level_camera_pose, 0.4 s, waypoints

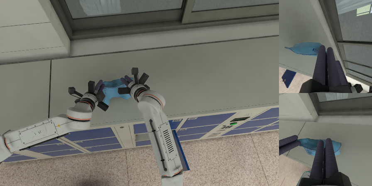R -70 893 427, -46 56 69, 56 -41 71, 9. L -181 893 404, 18 56 81, 12 -83 55, 9. Camera 2153, 0 93 37, 100 0 0
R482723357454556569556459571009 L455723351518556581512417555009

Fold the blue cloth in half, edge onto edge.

R476724372451555568554458573004 L448723366514554583509416553000
